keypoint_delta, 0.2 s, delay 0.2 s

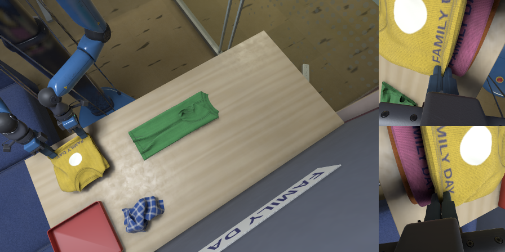R -606 920 149, 31 88 -37, 53 -48 -70, 6. L -484 918 236, 18 89 -42, -54 44 72, 5. Base. Camera 993, 0 96 29, 100 0 0

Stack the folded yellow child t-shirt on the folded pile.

R501500502492504512493507510 L500500501494504512490511517 B500500500
